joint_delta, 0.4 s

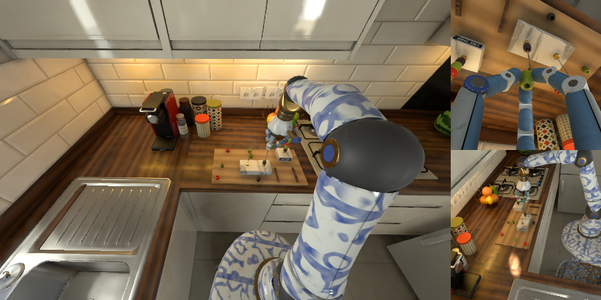R joints -3 15 1 91 5 72 -90, 510 51 1095, 3 8 -100, -5 100 8, 14, tips 0 -15 147, 13 9 147, -13 7 147. Torso joints 522. Base. Camera 19 165 1548, 68 12 -72, 18 -98 0

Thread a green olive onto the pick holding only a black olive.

R492492503507501502522486t500505498i494495497m504497498 B500500500
